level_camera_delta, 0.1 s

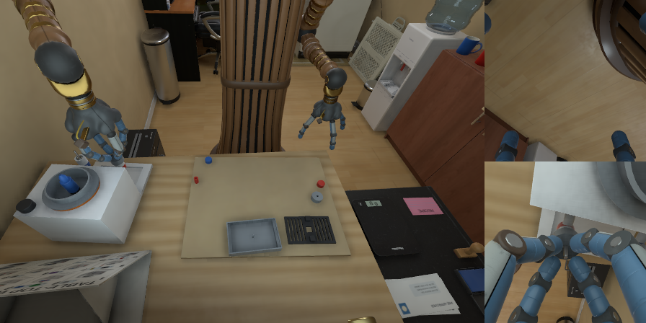R -381 528 476, 0 100 0, -84 0 54, 18, tips 0 -18 178, 21 1 180, 0 20 180, -20 -1 180. L 422 740 841, 11 99 0, -97 10 -22, 195, tips 0 110 179, 110 0 179, 0 -110 179, -110 0 179. Base. Camera 1492, 3 76 65, 100 -4 0

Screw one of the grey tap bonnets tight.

R500499501500455500499t500500500i498500500m500499500r501501500 L500500500 B500500500
